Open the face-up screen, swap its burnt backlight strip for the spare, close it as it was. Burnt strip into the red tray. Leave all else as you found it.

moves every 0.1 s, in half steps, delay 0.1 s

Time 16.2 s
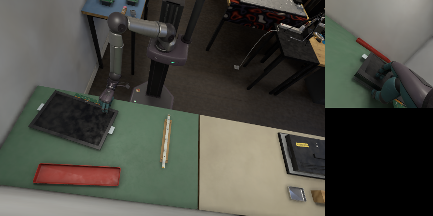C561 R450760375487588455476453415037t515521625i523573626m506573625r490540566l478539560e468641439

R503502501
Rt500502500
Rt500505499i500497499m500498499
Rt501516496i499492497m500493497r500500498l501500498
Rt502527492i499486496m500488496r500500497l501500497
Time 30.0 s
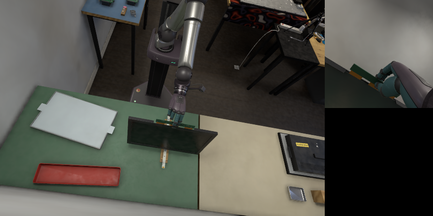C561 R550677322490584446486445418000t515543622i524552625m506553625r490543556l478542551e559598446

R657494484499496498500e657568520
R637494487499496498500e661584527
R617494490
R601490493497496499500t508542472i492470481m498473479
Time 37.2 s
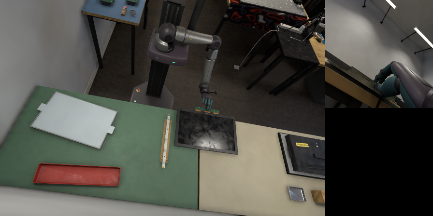C561 R630759389489536407496407464000t515538624i523549624m506550623r490543556l478542551e624688486

R497526503t509548468i492473482m498477481
R499512503
R498506501504498501500
hold
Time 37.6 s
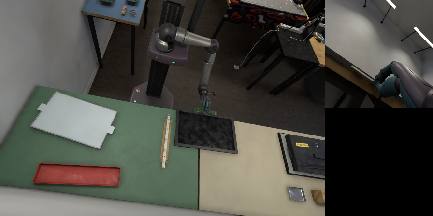C561 R629765389489536407496407465000t515538624i523548624m506550623r490543556l478542551e623694485

R498500501
hold
Rt508547470i492474483m498478484
Rt503525489i496487493m499489493
Rt499500500i500501500m500500501
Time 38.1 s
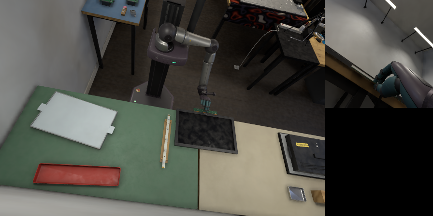C561 R629765389490536407496407465000t515538624i523549624m506550623r490543556l478542551e623694485

Rt500498500i500502500m500502500
R501500502504500499500t499497500i499504500m499504500
Rt500491499i500511500m500512500r500498502l500499502
R498500501i501515500m500513501r500499504
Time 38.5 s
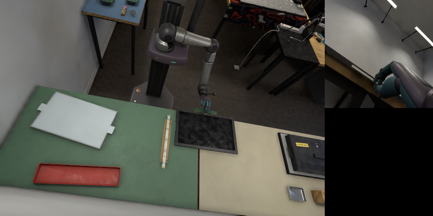C561 R630765389490537408496407463002t516535625i524552624m506552623r490543556l478542551e623694485

Rt500495500i499513501m500509502r500498507l501498506
Ri499505501l501499503
Rm500501501r500499503
R496500501r500500502l501499503
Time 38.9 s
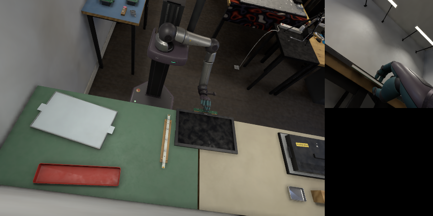C561 R630766390490537408496407463022t515528624i524566625m506564625r490541562l478540556e623693485

R494502502r500500502
R495502504
R498500518r500500502l500500502
R502496537e503486508
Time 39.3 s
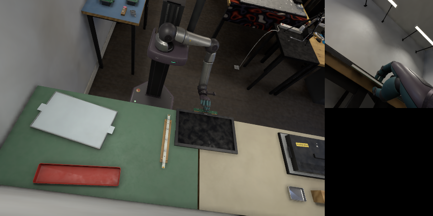C561 R629766390490537408496407463021t515528624i523565625m506565625r490541564l479539558e623694485

R503480547508500499500r500499501e509448508
R502466542516500499500e511424513
R498466526e508430512
hold
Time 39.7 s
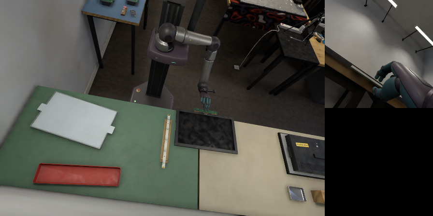C561 R630763396490541410496409459021t515528624i523565625m506565625r490540566l479539560e624685487

hold
hold
hold
hold
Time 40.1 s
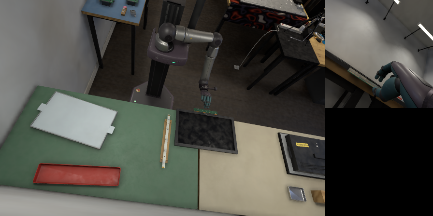C561 R630762397490544411495410456021t515528624i523565625m506565625r490540566l479539560e624683488

hold
hold
R496500499e499506504
Re499506509
R496500499
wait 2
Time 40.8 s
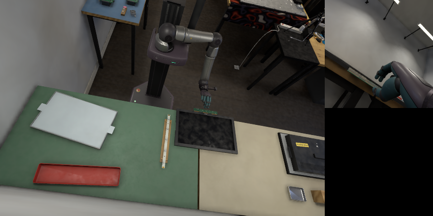C561 R629762397490544411495410456021t515528624i523565625m506565625r490540566l479539560e624683489

R497498499502502499500
R498486501506504498500
R498474501511510496500
R499454503521514493500
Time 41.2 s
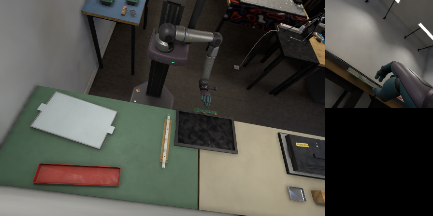C561 R629761397489545411495411455021t515528624i523565625m506565625r490540566l479539560e624683489

R499440503529520492500
R497428503535524490500
R497422503537526490500
R499426503535526490500
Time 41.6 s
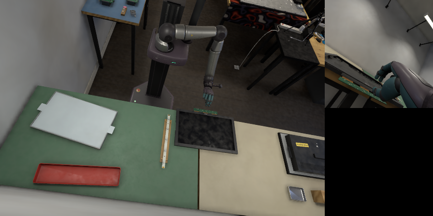C561 R629753397483558420486418444021t515528624i523565625m506565625r490540566l479539560e625668486

R498432501531524492500
R498446501525520494500
R496458501520514495500
hold
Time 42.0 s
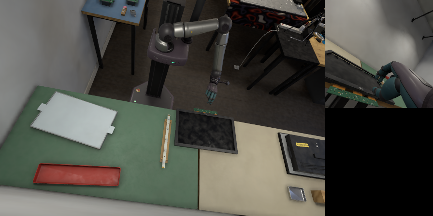C561 R629744398476571433475429434021t515528624i523565625m506565625r490540566l479539560e621649481

R498486501
hold
hold
hold
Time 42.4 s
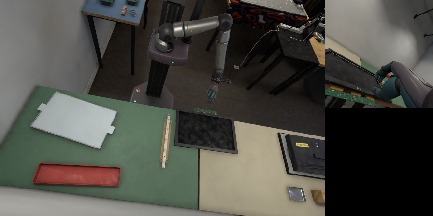C561 R629741398475573437473432432021t515528624i523565625m506565625r490540566l479539560e619644479

hold
B502495500
B506486500
B512475500
B517465500
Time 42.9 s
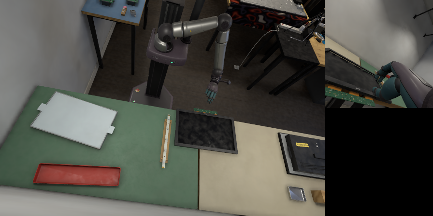C561 R626742398475573436473432432021t515528624i523565625m506565625r490540566l479539560e617643479

B521456500
B524449500
B526444500
B528440500
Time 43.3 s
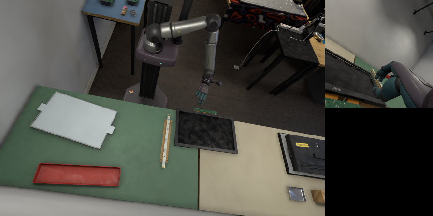C561 R602741391475573436473432432021t515528624i523565625m506565625r490540566l479539560e593643472

B529437500
B530436500
B529437500
B528440500
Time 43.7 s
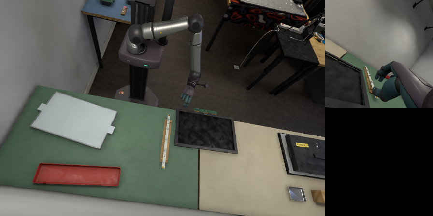C561 R578741384475573436473432432021t515528624i523565625m506565625r490540566l479539560e572643466

B526445500
B523451500
B519459500
B515468500
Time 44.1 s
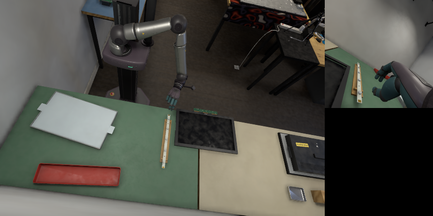C561 R554741377476573437473432432021t515528624i523565625m506565625r490540566l479539560e547644459

B511477500
B506487500
hold
hold
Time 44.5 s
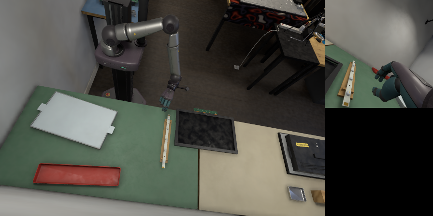C561 R545741374476573437473432432021t515528624i523565625m506565625r490540566l479539560e536644455

hold
hold
hold
hold
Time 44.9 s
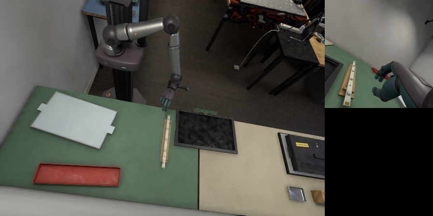C561 R546741375475573436473432432021t515528624i523565625m506565625r490540566l479539560e536644456

hold
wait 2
R496500499503500501500
R490502497504502505500
R483506493510504509500
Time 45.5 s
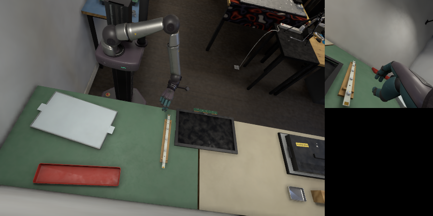C561 R545741375475573437473432432021t515528624i523565625m506565625r490540566l479539560e536643456

R477508489513508513500
R470512485518510517500
R463514483524512521500
R456516481530512526500
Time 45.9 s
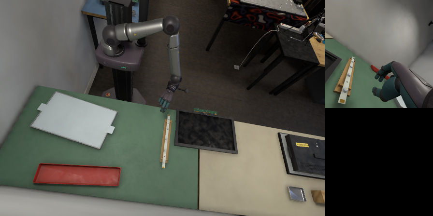C561 R542743373468576443475435428021t515528624i523565625m506565625r490540566l479539560e536643452

R451518479535514528500
R446518478542514530500
R442520480546514531500e482484434
R439520481553512531500e478484429
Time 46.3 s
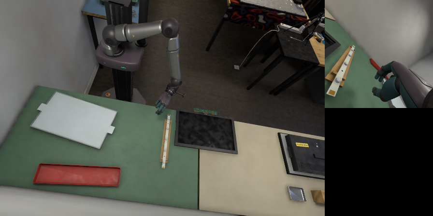C561 R534746371453579460479446419021t515528624i523565625m506565625r490540566l479539560e534641444

R435520482559510531500e473482427
R433516483565508531500e466480419
R435514482568506527500e460478414
R435510484572502524500e453476412
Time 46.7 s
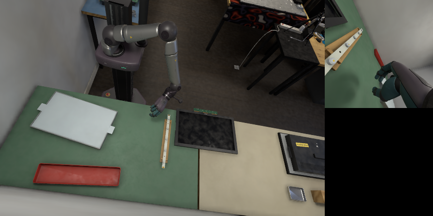C561 R524749369438578487481469407021t515528624i523565625m506565625r490540566l479539560e530638433

R437508483575500521500e449478412
R437502483577496516500e441476412
R439498483579492509500e435476414
R443494481579486503500e429474416
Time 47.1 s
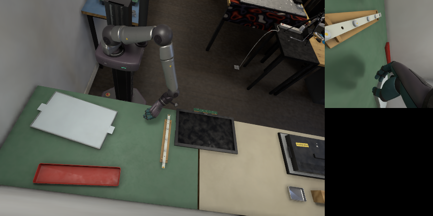C561 R514750367430569516482505402021t515528624i523565625m506565625r490540566l479539560e523634420

R445488476579482496500e424474420
R447484474575478491500e419474424
R447480469571474486500e415474430
R447478467568472481500e413476437
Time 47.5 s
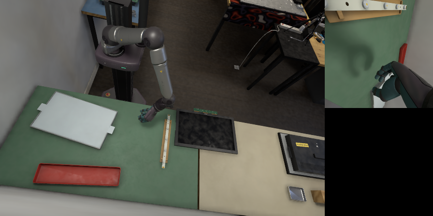C561 R506748364428559537491544411021t515528624i523565625m506565625r490540566l479539560e512630408

R447474463564468476500e410476442
R448472459556466472500e409476449
R449470456550462468500e409476455
R448468454543462466500e409476461
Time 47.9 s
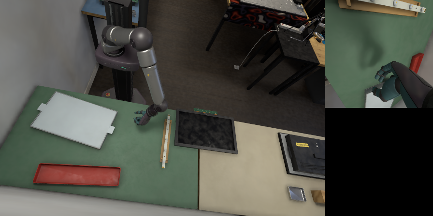C561 R498745359428554544511571430021t515528624i523565625m506565625r490540566l479539560e498626398

R448468452537460466500e411478469
R447466450531460466500e413480475
R447466450524460466500e417482480
R448468452518462466500e421482485
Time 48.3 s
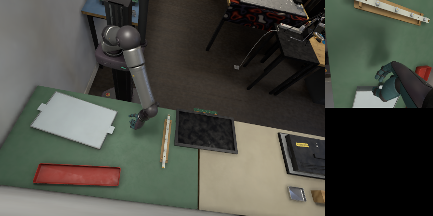C561 R491740351429558540536579450021t515528624i523565625m506565625r490540566l479539560e485623393

R448468454512464468500e427482489
R451470455509466471500e432486492
R454470457506468475500e439488493
R457472462503470478500e444490496
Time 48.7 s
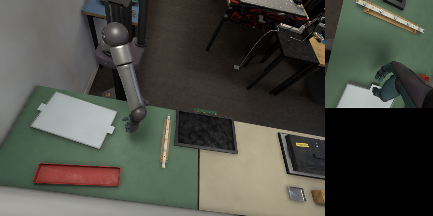C561 R484736343432567531557574465021t515528624i523565625m506565625r490540566l479539560e473620391

R461474465502474480500e451490498
R464478470501476483500e458492500
R468480475499480485500e466492501
R474484479498484488500
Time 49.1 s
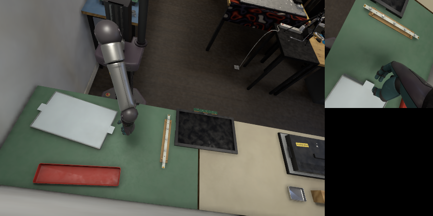C561 R478733337436573523569568475021t515528624i523565625m506565625r490540566l479539560e465618391

R480488486497488491500
R487492492
hold
hold
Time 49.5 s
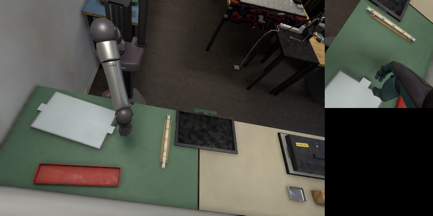C561 R475731335438576518573565478021t515528624i523565625m506565625r490540566l479539560e461617391

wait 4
R498498505
hold
hold
hold
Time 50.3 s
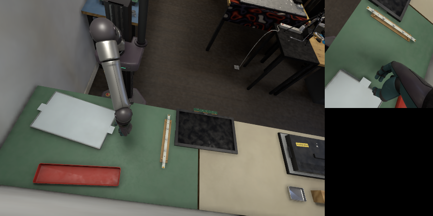C561 R475731335438576518573564479021t515528624i523565625m506565625r490540566l479539560e461617391

R499498503
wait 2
R493518504499500503500
R486542509498500505500
R477576512494500508500
R469600515491500511500
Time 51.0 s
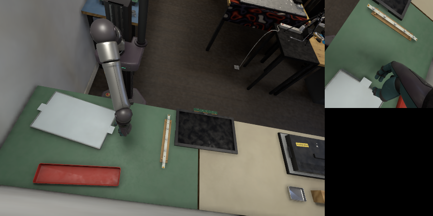C561 R474734335437576517572565478021t515528624i523565625m506565625r490540566l479539560e461617391

R463616517488500515500
R462618517488498515500
R458602519491498511500
R455578517
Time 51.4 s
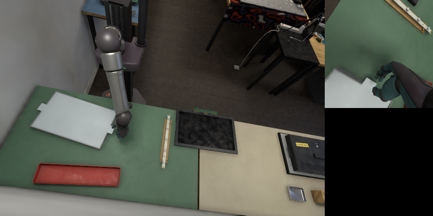C561 R469751337432572514568569475021t515528624i523565625m506565625r490540566l479539560e466624386

R455548515497500503500
R456524515
R468508511
hold
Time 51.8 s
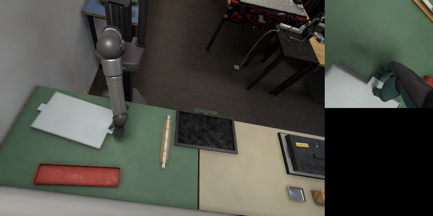C561 R462759339430570513566570474021t515528624i523565625m506565625r490540566l479539560e467629383

hold
Rt500505500i500495500m500496500
hold
Rt500505500i500495500m500495500
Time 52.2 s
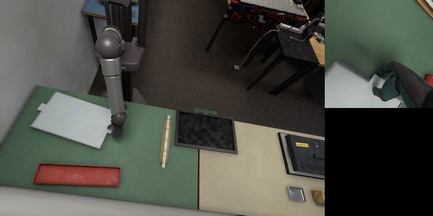C561 R461759340430570512566570474018t515530624i524563626m506563625r490540566l479539560e466628383

Rt499505500i500499500m500495500
Rt499504500m500495500
Rt500505500m500501500
Rt500505500m500501500
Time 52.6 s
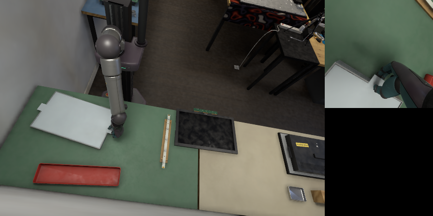C561 R461759340430570512566570474009t515536625i524561626m506559626r490540566l479539560e466628383

Rt500505500
Rt500505500
Rt501510496i499493498m500494497
Rt504530484i497483493m499483491r500501498l500500498
Rt508545468i496474487m498475485r500500497l501500497
Rt509546465i495473486m498474483
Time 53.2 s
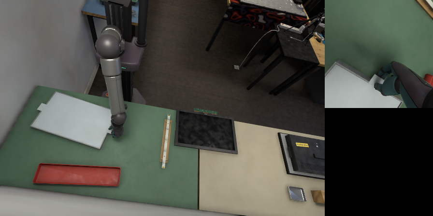C561 R461759340430570512566570474002t515542624i523560625m507559625r490540565l479539559e466628383

Rt509544466r500500497l501501497
Rt509543467m498474483r500500497
Rt509542468i495475488l500500498
Rr500500497l500500498
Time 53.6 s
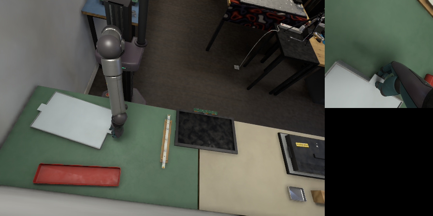C561 R461759340429569513565571474000t515546622i524558624m506558625r490540561l479540556e467629383

hold
Rr500501497l500501498
R499496503
R499482503507498496500
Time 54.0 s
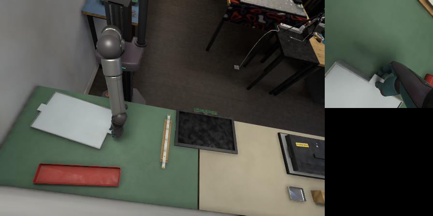C561 R461759340429569513565571474000t515546622i524558624m506558625r490540559l479540553e467629383

R496460501513498495500m498473483r500501498l500501498
R494428502518500496500
R490398501517500501500
R484372503513500502500t509541469m498474483r499502499
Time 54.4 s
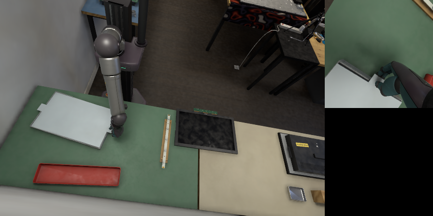C561 R461755340429569516565572478000t515546622i524558624m506558625r490541556l478541551e464627384

R477356508508500506500
R470346510506500506500
R464344512
R456344515504500505500
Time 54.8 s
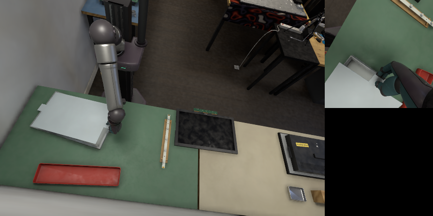C561 R458735340428566520564575482000t515546622i524557624m506557624r490543556l478541551e460617391

R451346517
R443348519501500502500
R436352522
R426356523
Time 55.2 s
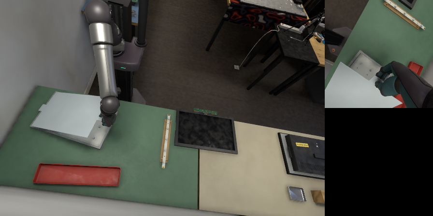C561 R451711342427565521562576483000t515546622i524556624m506556624r490543556l478541551e456606403

R420360525m498477486
R412364526
R406368528
R400374530
